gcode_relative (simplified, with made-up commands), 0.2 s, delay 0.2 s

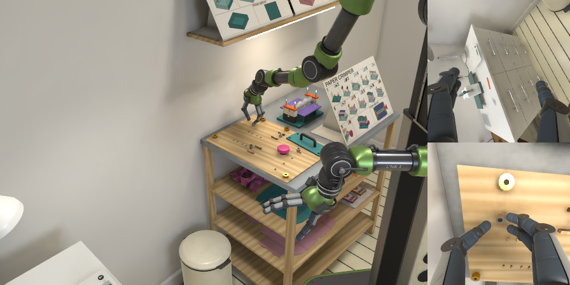R 343 -689 47, 0 0 -100, -73 69 0, 26, tips 0 -22 145, 12 21 147, -12 21 147. L 417 191 198, 76 -7 -65, -64 6 -76, 126, tips 0 75 145, 12 -74 147, -12 -74 147. Base. Camera 657 1027 996, -6 -85 -52, -99 10 -6

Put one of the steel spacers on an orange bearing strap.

T1 G91 G1 X-0.1 Y-0.1 Z-4.9 A0.0 B0.0 C0.0 S26.6
